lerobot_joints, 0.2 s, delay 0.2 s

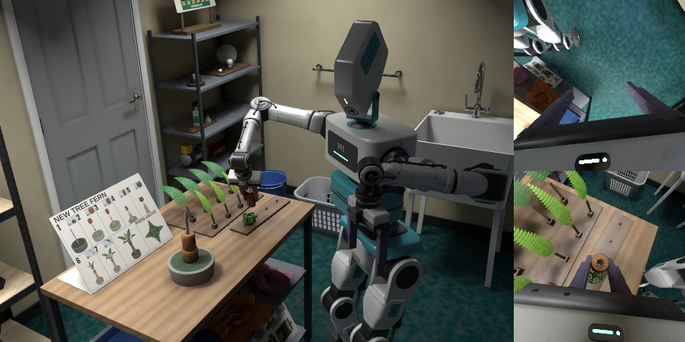R joints 104 47 -121 106 94 -98 0, 371 -343 122, -28 -42 -86, -83 56 0, 37. L joints 25 106 -8 119 111 -98 26, 308 428 288, 0 0 -100, 0 100 0, 128. Torso joints 390. Base. Camera 947 1398 1069, -30 -86 -41, -94 35 -4
{"right_j1.pos": 104.2, "right_j2.pos": 46.5, "right_j3.pos": -121.2, "right_j4.pos": 105.9, "right_j5.pos": 94.1, "right_j6.pos": -97.6, "right_j7.pos": 0.0, "right_grip.pos": 29, "left_j1.pos": 24.8, "left_j2.pos": 106.0, "left_j3.pos": -8.0, "left_j4.pos": 118.7, "left_j5.pos": 111.3, "left_j6.pos": -97.9, "left_j7.pos": 25.7, "left_grip.pos": 100, "t1.pos": 389.7, "forward.pos": 0.0, "left.pos": 0.0, "turn_left.pos": 0.0}

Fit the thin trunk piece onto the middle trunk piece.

{"right_j1.pos": 104.0, "right_j2.pos": 45.9, "right_j3.pos": -121.1, "right_j4.pos": 105.2, "right_j5.pos": 94.3, "right_j6.pos": -97.6, "right_j7.pos": -0.1, "right_grip.pos": 21, "left_j1.pos": 24.5, "left_j2.pos": 105.8, "left_j3.pos": -7.9, "left_j4.pos": 118.3, "left_j5.pos": 111.2, "left_j6.pos": -98.0, "left_j7.pos": 25.4, "left_grip.pos": 100, "t1.pos": 389.7, "forward.pos": 22.9, "left.pos": 0.7, "turn_left.pos": 4.2}
